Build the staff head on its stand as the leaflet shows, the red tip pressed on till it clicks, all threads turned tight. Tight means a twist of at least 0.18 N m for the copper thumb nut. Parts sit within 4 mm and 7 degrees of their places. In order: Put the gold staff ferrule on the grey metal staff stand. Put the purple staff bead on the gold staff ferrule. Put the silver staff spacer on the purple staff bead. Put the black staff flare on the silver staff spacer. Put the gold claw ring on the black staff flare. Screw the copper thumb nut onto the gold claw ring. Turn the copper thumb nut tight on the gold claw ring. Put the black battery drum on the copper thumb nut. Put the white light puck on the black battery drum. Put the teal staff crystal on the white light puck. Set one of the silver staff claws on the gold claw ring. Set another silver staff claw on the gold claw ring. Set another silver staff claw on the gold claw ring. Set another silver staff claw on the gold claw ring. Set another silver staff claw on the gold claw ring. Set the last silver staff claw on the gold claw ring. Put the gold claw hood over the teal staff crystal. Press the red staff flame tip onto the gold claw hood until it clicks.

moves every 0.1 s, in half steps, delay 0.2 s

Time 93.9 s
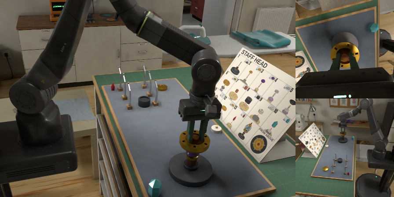C531 R536633422500600499400500504025e462525451

R495500510502620500500
R495500510502618500500
R497500510502610500500
R497500510502596500510
R500500508500574500507
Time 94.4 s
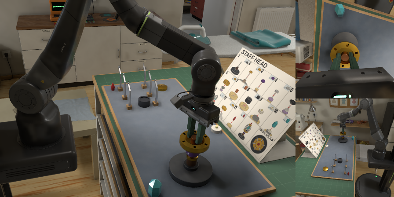C531 R535633422499600500457500590025e462525451

R500500508500550500500
R498498506502526500500
hold
hold
hold
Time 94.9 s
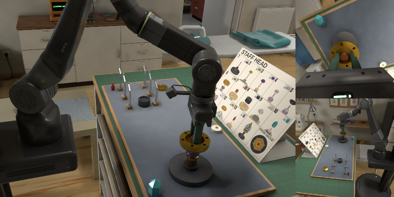C531 R536634423499600500496500600031e463526451

hold
hold
R496498502500482500500
R496496502500462500500
R498494504502436500500
R498494504502414500500
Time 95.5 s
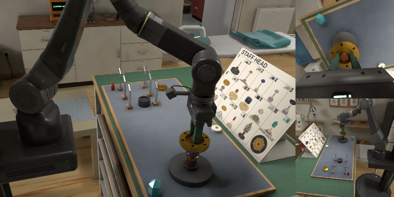C531 R536634423499600500488500599031e463526451

R496494504502396500500
R496494502502384500500
R496496502502378500500
R496496504502378500500
R496496502502378500500
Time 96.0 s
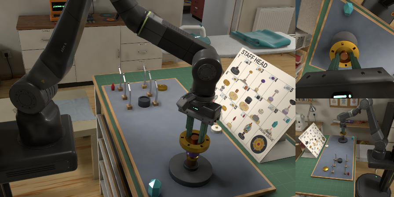C531 R536633423499600500416499554031e462525451

R496496502502378500500
R496498502502378500500
R496498502500380500500
R498498500500380500500
R498498500500380500500
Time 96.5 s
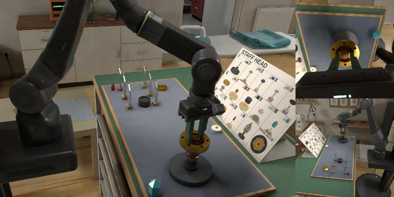C531 R535633423499600500421500439032e462525451

R498498502502380500500
R498498502502380500500
R498498500500380500500
R498498500500380500500
R496498502500380500500
